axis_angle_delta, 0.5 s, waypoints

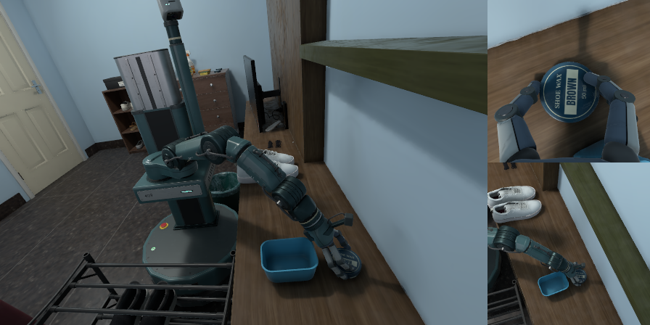R 453 596 26, 28 56 -78, 93 -36 8, 64, tips 0 -43 122, 10 25 122, -10 45 123. Camera 839 421 544, -88 -10 -47, -3 99 -15

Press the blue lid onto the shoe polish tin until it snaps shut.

position: 0.1 -0.2 0.6; rotation: 0.88 -0.48 0.00 2.9; gripper: 9.4; thumb: 0.0 -1.5 0.0; index: 0.0 2.8 0.1; middle: 0.0 1.6 0.0
